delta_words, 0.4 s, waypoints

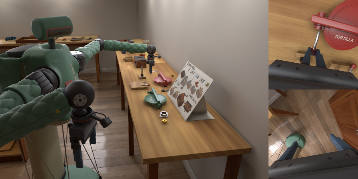R -165 471 589, 0 100 0, -18 0 -98, 110. L 145 646 1944, 0 100 0, 10 0 -99, 17. Base. Camera 717, -1 39 92, 100 1 0

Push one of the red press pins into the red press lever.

R right 0 L left 7 down 28 near 1 close 17 B500500500
